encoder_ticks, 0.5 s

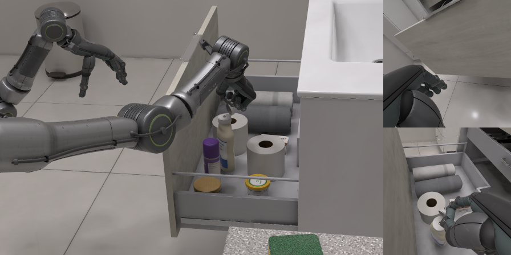R joints 69 0 41 26 -79 21, 834 37 229, -31 36 -88, 95 17 -27, 0, tips 39 93 113, 34 131 144, 6 48 76, -12 45 70, -26 44 65. L joints 31 32 121 30 -110 24, 623 338 259, 0 0 -100, -100 0 0, 114, tips 18 13 147, 25 -124 148, 5 -124 149, -15 -125 145, -33 -123 122. Torso joints 385. Camera -63 -1275 1062, 45 75 -49, 83 -55 -7
2838,2051,2509,2349,1145,2281,0,39,93,113,34,131,144,6,48,76,-12,45,70,-26,44,65,2402,2411,3426,2392,794,2322,114,18,13,147,25,-124,148,5,-124,149,-15,-125,145,-33,-123,122,385

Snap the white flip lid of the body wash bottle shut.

2871,2036,2478,2316,1074,2258,0,39,93,113,34,131,144,6,47,77,-12,45,70,-26,44,65,2402,2411,3426,2392,794,2322,114,18,13,147,25,-124,148,5,-124,149,-15,-125,145,-33,-123,122,385
